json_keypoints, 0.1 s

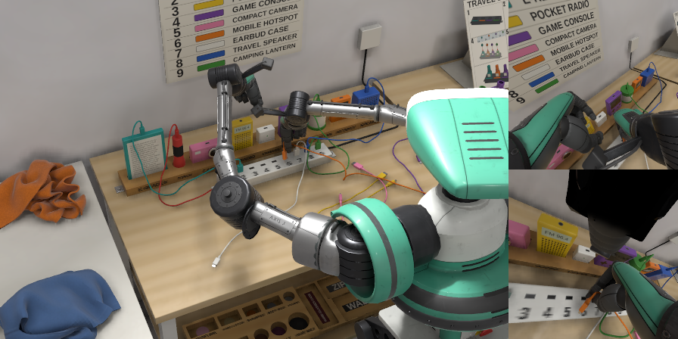R 653 76 60, -10 8 -99, 90 -41 -12, 0, tips 7 48 122, 18 41 122, 7 45 63, -10 43 56, -22 42 51. L 679 145 211, -14 -39 -91, -94 34 0, 13, tips 15 -27 124, 15 -67 125, 7 -44 74, -10 -41 66, -21 -39 60. Base. Camera -653 768 1324, 67 -31 -67, -41 -91 1
{"right": {"points": [665.3, 67.0, 178.6, 644.2, 80.2, 60.8, 662.3, 71.9, 58.3], "thumb": [7.4, 47.5, 121.6], "index": [18.4, 41.0, 122.0], "middle": [6.7, 45.0, 63.1], "ring": [-10.4, 43.2, 55.7], "little": [-22.1, 41.9, 51.1]}, "left": {"points": [695.1, 191.1, 320.7, 662.8, 150.5, 211.2, 694.2, 139.0, 211.3], "thumb": [15.1, -26.8, 124.2], "index": [15.1, -66.7, 125.3], "middle": [6.7, -43.5, 73.6], "ring": [-9.7, -40.6, 65.8], "little": [-20.9, -38.8, 59.7]}, "base": [0.0, 0.0, 0.000]}

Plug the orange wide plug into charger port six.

{"right": {"points": [664.9, 67.0, 185.1, 643.5, 79.6, 67.3, 661.7, 71.8, 64.9], "thumb": [15.4, 51.0, 120.5], "index": [18.8, 37.6, 120.0], "middle": [6.7, 44.4, 63.6], "ring": [-10.6, 43.5, 55.4], "little": [-21.7, 41.9, 51.3]}, "left": {"points": [695.1, 190.9, 320.7, 662.9, 150.3, 211.3, 694.1, 138.9, 211.4], "thumb": [15.2, -26.4, 124.2], "index": [15.1, -66.4, 125.2], "middle": [6.6, -43.6, 73.8], "little": [-20.6, -38.7, 59.8]}}
